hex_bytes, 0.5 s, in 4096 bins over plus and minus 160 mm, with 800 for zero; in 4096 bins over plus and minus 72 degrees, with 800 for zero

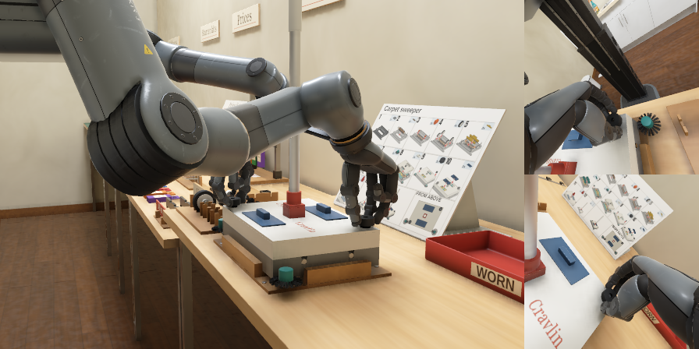R 171 210 871, 0 100 0, 76 0 65, 25, tips 17 24 124, 25 65 125, 6 65 125, -13 40 66. L -58 212 1027, 0 100 0, 73 1 68, 24, tips 17 -26 124, 25 -67 124, 6 -66 125, -13 -40 67. Base. Camera 1130, 0 16 99, 100 0 0

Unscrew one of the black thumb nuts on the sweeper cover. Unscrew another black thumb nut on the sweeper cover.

7FD80280580C7F653FED880A8AF7DF8047CB7EA8007D27DE8037FD7D08087F17FF7FC7F6546EB380679C7EA8008527F48008117F28047FC7BF800800800
